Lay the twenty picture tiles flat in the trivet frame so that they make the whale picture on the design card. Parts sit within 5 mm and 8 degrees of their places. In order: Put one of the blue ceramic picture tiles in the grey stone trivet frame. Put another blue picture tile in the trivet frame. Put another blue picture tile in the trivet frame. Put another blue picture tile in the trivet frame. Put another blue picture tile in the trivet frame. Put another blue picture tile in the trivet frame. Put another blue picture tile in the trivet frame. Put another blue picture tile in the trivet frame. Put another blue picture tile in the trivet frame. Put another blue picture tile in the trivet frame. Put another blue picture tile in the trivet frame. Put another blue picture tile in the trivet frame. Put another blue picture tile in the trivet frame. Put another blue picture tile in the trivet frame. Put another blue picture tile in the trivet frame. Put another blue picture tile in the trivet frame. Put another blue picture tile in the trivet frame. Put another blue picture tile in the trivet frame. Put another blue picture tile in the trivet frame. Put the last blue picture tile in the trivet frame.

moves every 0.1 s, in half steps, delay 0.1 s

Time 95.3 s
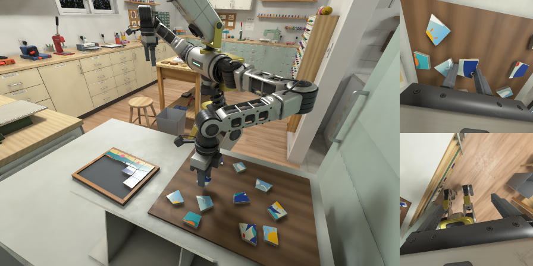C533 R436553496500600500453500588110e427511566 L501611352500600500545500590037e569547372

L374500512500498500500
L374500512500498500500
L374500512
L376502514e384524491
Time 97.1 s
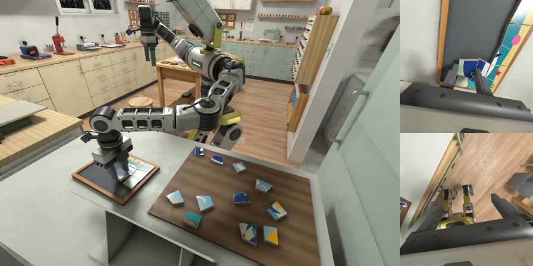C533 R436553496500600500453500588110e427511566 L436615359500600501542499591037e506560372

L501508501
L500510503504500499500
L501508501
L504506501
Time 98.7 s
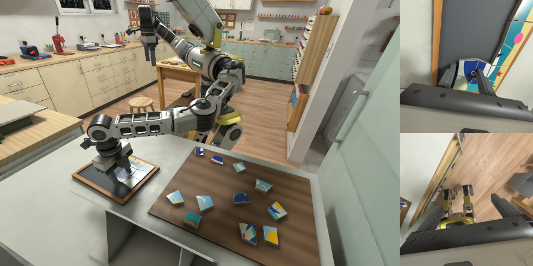C533 R436553496500600500453500588110e427511566 L436619359504600509543490590040e504562374

hold
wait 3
L500490500
L501480499
L506472500
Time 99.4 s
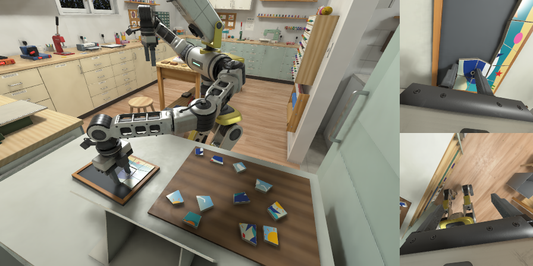C533 R436553496500600500453500588110e427511566 L436619359504600509543490590040e504562373

L514470503500498500500
L533472506500496500500
L557478510497494500500
L584488514493488502500
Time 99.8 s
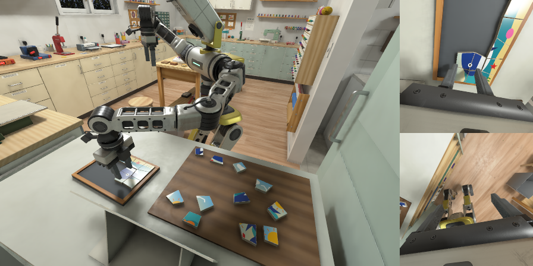C533 R436553496500600500453500588110e427511566 L440613359504600509542491590040e508559371

L605496518490482504500
L616500520490476504500
L621500522493472502500
L621502522497468500500
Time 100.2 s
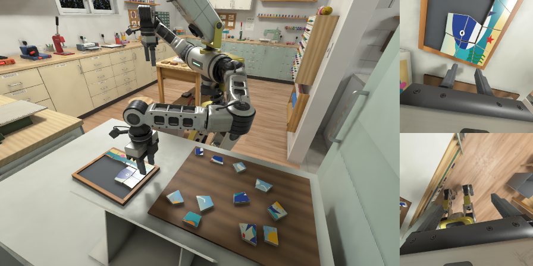C533 R436553496500600500453500588110e427511566 L465611364500600501527499596040e540557365

L622502523500464500500
L622500523501460499500
L621500525501460499500
L621500525501460499500
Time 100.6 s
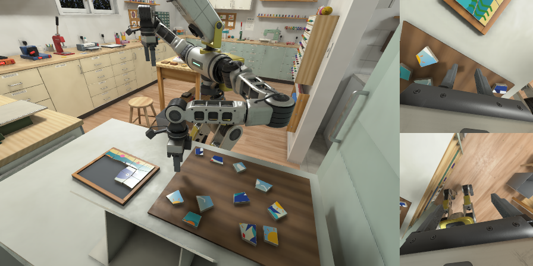C533 R436553496500600500453500588110e427511566 L488611368500600500504500600040e560551368

L622500523501462499500e607448564
L622502523500466500500
L621504522500470500500
L619508523501474499500
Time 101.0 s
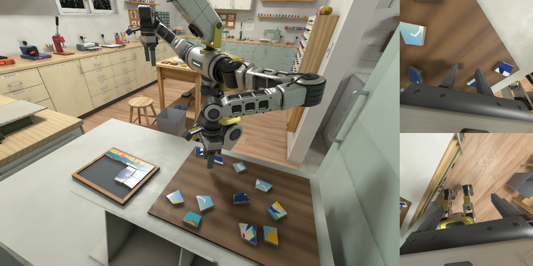C533 R436553496500600500453500588110e427511566 L515611373500600499475500597040e584539383

L612510522501480499500e567454601
L592508517500486500500e548468588
L570506511500492500500e530476567
L543504508501496499500e515484539
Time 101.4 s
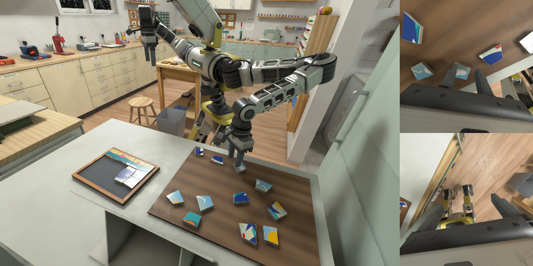C533 R436553496500600500453500588110e427511566 L538613377499600500460500592040e599529404

L521502504e507496518
hold
hold
hold
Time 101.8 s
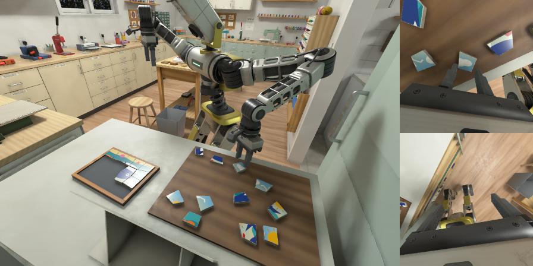C533 R436553496500600500453500588110e427511566 L545613379500600500459500591040e602527410

hold
hold
L500510500500500500509
L500522500
L501526499
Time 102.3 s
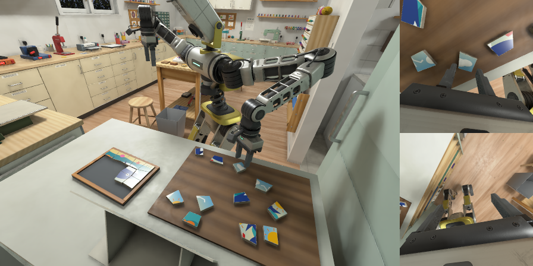C533 R436553496500600500453500588110e427511566 L545614379500600500459500591049e602528409

L500524500
L500518500
L500512500
hold
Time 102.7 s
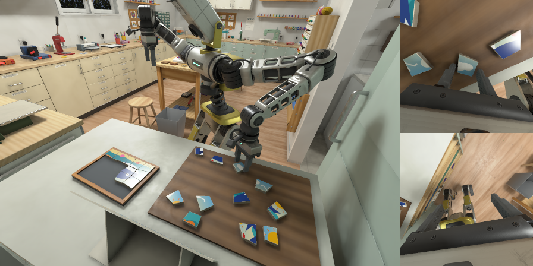C533 R436553496500600500453500588110e427511566 L545619379500600500459500591049e600528406

hold
L500500500
hold
L500500500500498500485
hold
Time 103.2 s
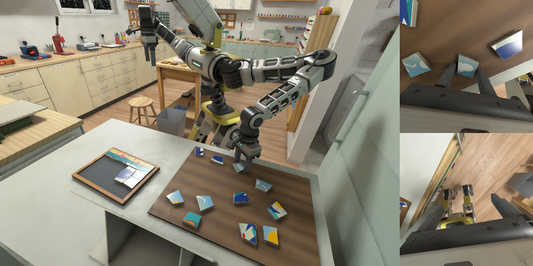C533 R436553496500600500453500588110e427511566 L545620378500600500458500591040e600529406

hold
hold
L500500500500500500493
L500500500500500500504
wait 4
L500490500
L500478500500502500500
L496472499500504500500
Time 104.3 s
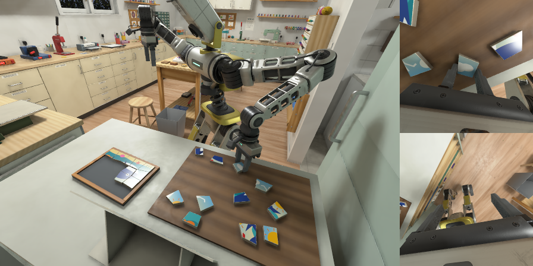C533 R436553496500600500453500588110e427511566 L545619378500600500458500591040e601528407

L487468496500508500500
L467470488500520500500
L443476481500536500500e481522451
L419488472500552500500e460536420
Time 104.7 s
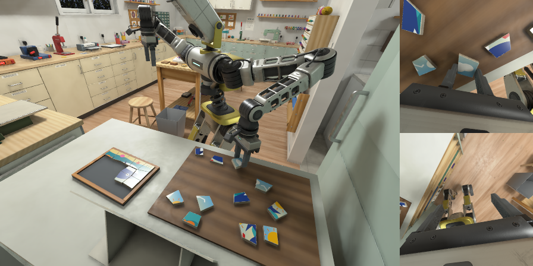C533 R436553496500600500453500588110e427511566 L540612377500600500469500595040e599529402

L399496464500566500500e440544401
L388500461500572500500e422552397
L383500460499574501500
L383500460499576501500
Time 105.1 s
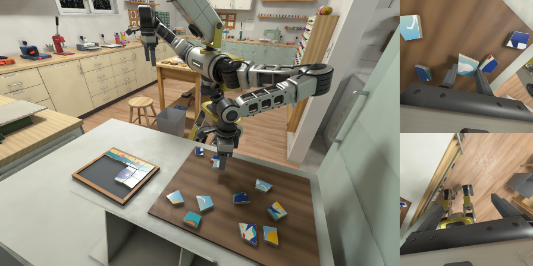C533 R436553496500600500453500588110e427511566 L517611369501600500519499598040e583540381

L385500461499576501500
L382500461499576501500
L382500461500576500500
L383500460500576500500
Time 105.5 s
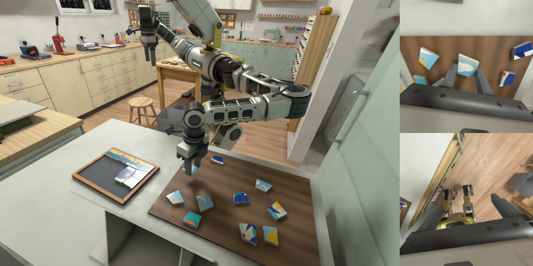C533 R436553496500600500453500588110e427511566 L491611360500600500569500572040e559552368

L383500460499576501500
L383502460499576501500e384524488
L383508460499576501500e380516498
L386512460499574501500e376510508
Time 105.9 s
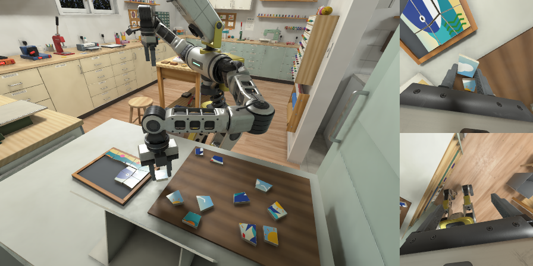C533 R436553496500600500453500588110e427511566 L469611353501600501596499530040e540558365

L392516462497570500500
L410516469496560501500
L433514474497546503500
L461508482499528501500
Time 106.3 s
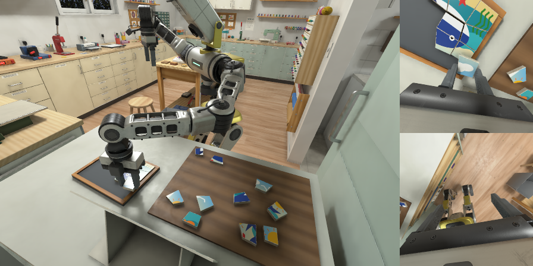C533 R436553496500600500453500588110e427511566 L446614345501600500598499478040e514559369

L481504490499512501500
L494502494499504501500
hold
hold
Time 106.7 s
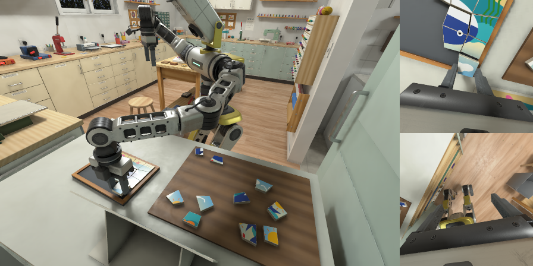C533 R436553496500600500453500588110e427511566 L440616343500600500594500465040e507559372

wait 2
L500502500
L500506500
L499508501
L499510501
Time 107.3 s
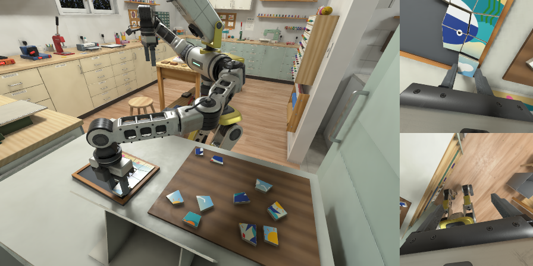C533 R436553496500600500453500588110e427511566 L440617343500600500594500466040e507559372

L500508500
L501506501
L503504503
L501506501
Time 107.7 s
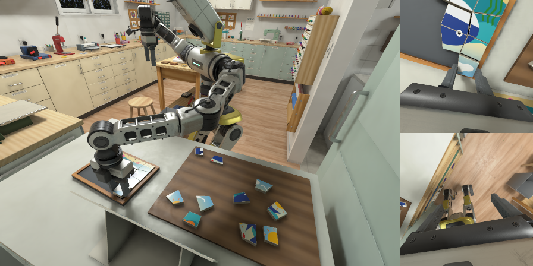C533 R436553496500600500453500588110e427511566 L440618343500600500594500465040e507560372

L500508500
L503508500
L503506500
L501504499
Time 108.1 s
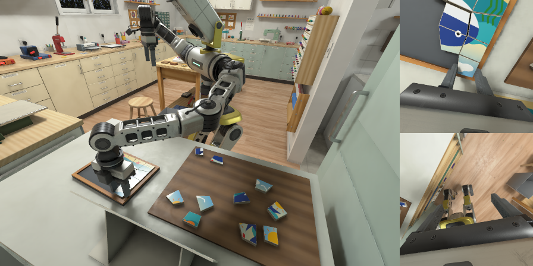C533 R436553496500600500453500588110e427511566 L441620343500600500594500466040e507561372

hold
hold
L500502500500500500510
L500502500500500500503
hold
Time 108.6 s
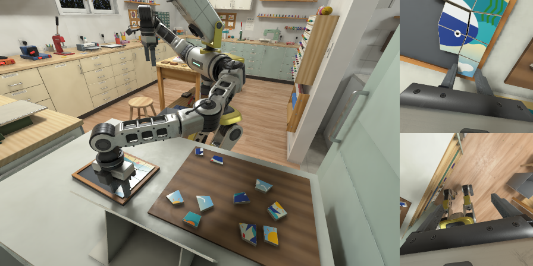C533 R436553496500600500453500588110e427511566 L441620343500600500594500466050e507561372

hold
hold
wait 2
L500490500
L501478499
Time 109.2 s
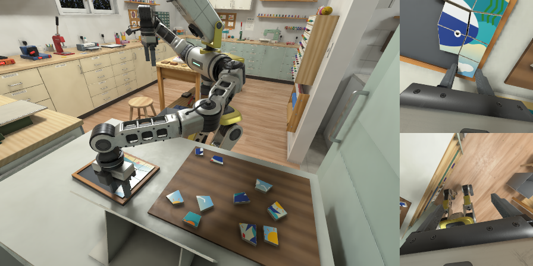C533 R436553496500600500453500588110e427511566 L441620343500600500594500466043e507561372

L506468500
L516466501501498499500
L540470505500492500500
L568476507500484500500
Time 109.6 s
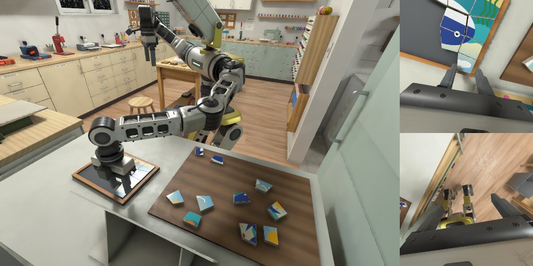C533 R436553496500600500453500588110e427511566 L443613343500600500594500467043e513558369

L598486508500476500500
L618496510501468499500
L628500512501458499500
L630500514503452500500
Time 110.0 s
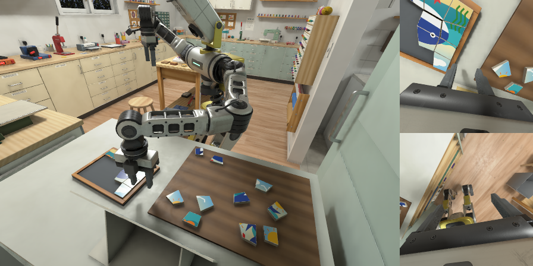C533 R436553496500600500453500588110e427511566 L465611345500600499599500487043e538557365

L630500514501448501500
L632500513500446500500
L632502513501446499500
L632502513501446499500
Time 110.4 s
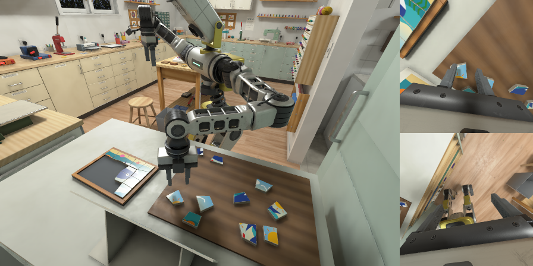C533 R436553496500600500453500588110e427511566 L491611348500600499598501521043e560551368

L630500512501446499500
L629500513501448501500e596452570
L630502514501450501500
L632504513501450499500
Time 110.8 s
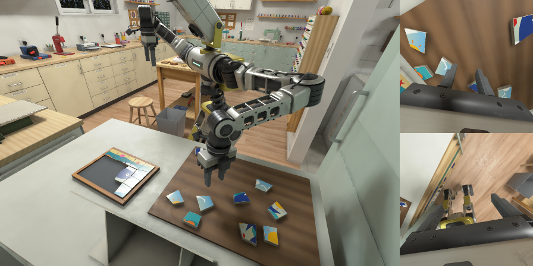C533 R436553496500600500453500588110e427511566 L519611351500600499581501558043e583540381

L629506510501456499500
L622508512500464500500
L603508511500474500500e537484563
L581506508501482499500
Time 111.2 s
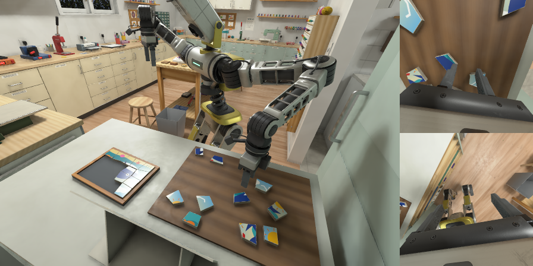C533 R436553496500600500453500588110e427511566 L550613354500600500556500583043e599530402

L550506503501490499500
L524504501499496499500
L508500500499498499500
hold
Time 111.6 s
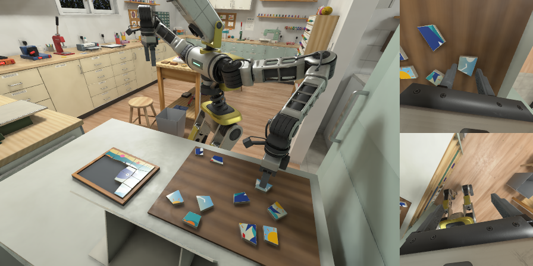C533 R436553496500600500453500588110e427511566 L560613355500600499550501587043e601529406

hold
hold
hold
L500510500500500500508
L499520499
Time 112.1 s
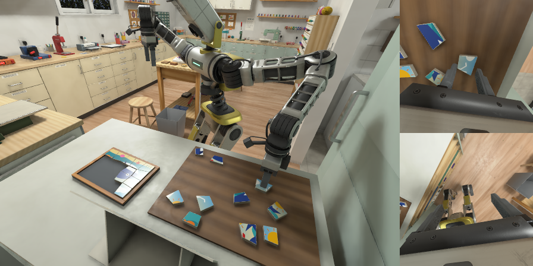C533 R436553496500600500453500588110e427511566 L560613355500600500549500587043e601529406

L501524499
L501522499
L500518500
L499512499
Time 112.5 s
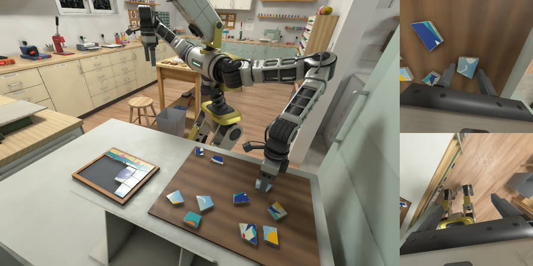C533 R436553496500600500453500588110e427511566 L560618354500600500550500587051e600530404

L500506500
hold
hold
hold
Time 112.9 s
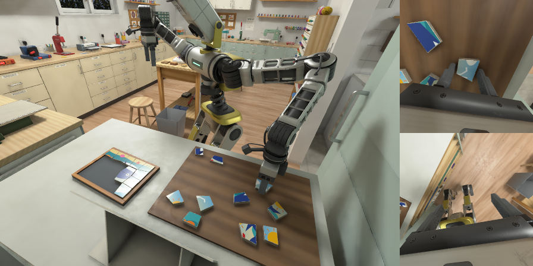C533 R436553496500600500453500588110e427511566 L560620354500600500549500587051e600530404

L500500500500500500485
hold
hold
hold
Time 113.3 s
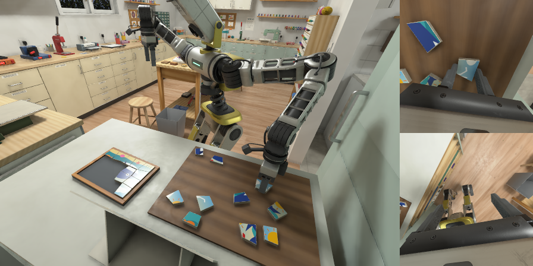C533 R436553496500600500453500588110e427511566 L560620354500600500549500587041e600530404

hold
L500500500500500500493
L500500500500500500504
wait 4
L500490500
L500480500
L494472500500496500500
L484468499500488500500
